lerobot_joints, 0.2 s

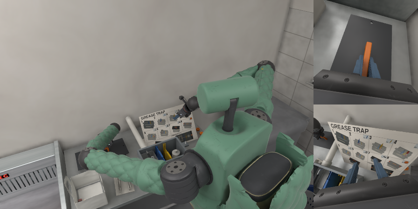R joints 106 67 -123 137 40 -56 -104, 651 -270 286, 62 13 -77, 21 -98 0, 45. L joints 74 22 -102 66 50 -91 -53, 957 230 56, 17 62 -77, 96 -27 0, 16. Torso joints 832. Base. Camera -332 631 1304, 66 -49 -56, -63 -78 -6
{"right_j1.pos": 105.7, "right_j2.pos": 67.1, "right_j3.pos": -123.0, "right_j4.pos": 136.9, "right_j5.pos": 39.8, "right_j6.pos": -56.4, "right_j7.pos": -104.3, "right_grip.pos": 41, "left_j1.pos": 74.4, "left_j2.pos": 22.1, "left_j3.pos": -101.6, "left_j4.pos": 65.7, "left_j5.pos": 49.7, "left_j6.pos": -91.0, "left_j7.pos": -52.8, "left_grip.pos": 14, "t1.pos": 831.7, "forward.pos": 0.0, "left.pos": 0.0, "turn_left.pos": 0.0}

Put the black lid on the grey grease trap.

{"right_j1.pos": 104.6, "right_j2.pos": 75.2, "right_j3.pos": -122.0, "right_j4.pos": 134.9, "right_j5.pos": 43.9, "right_j6.pos": -51.5, "right_j7.pos": -116.2, "right_grip.pos": 52, "left_j1.pos": 76.9, "left_j2.pos": 24.1, "left_j3.pos": -100.7, "left_j4.pos": 72.3, "left_j5.pos": 50.9, "left_j6.pos": -95.5, "left_j7.pos": -51.1, "left_grip.pos": 0, "t1.pos": 841.0, "forward.pos": 0.0, "left.pos": 0.0, "turn_left.pos": 0.0}
